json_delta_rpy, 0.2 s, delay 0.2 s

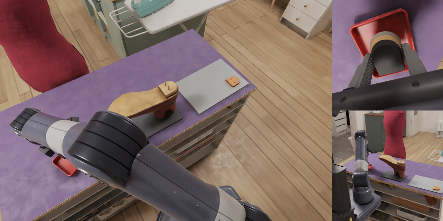R 530 339 60, -1 0 -100, -90 -44 1, 49. Base. Camera 153 136 731, 45 -24 -86, -49 -87 -2

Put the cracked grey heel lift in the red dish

{"arm": {"position": {"x": -1.8, "y": 5.1, "z": -18.1}, "rotation": {"roll": 0.0, "pitch": 0.0, "yaw": 0.5}, "grip": 0.35}}
